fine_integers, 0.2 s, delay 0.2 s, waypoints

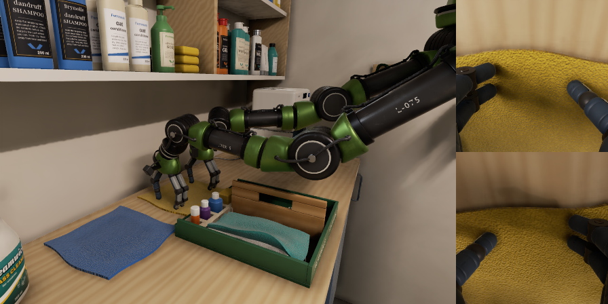R 770 54 21, 0 0 -100, -100 9 0, 72, tips 0 -45 146, 12 44 147, -12 44 147. L 785 218 20, 0 0 -100, 99 -16 0, 72, tips 0 45 145, 12 -44 146, -12 -44 146. Base. Camera 292 811 386, 43 -86 -27, -89 -45 2
77038,5406,2054,21156,-23207,46,7216,0,-4522,14557,1152,4424,14661,-1151,4384,14665,78515,21798,2012,-23878,-20368,23,7209,0,4510,14544,1151,-4426,14645,-1152,-4393,14605,0,0,0

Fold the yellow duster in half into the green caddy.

77029,5381,2014,21201,-23267,160,7205,0,-4422,14457,1152,4411,14703,-1151,4469,14668,78473,21764,2079,-23873,-20367,22,7199,0,4529,14548,1151,-4566,14652,-1152,-4373,14601,1,20,1
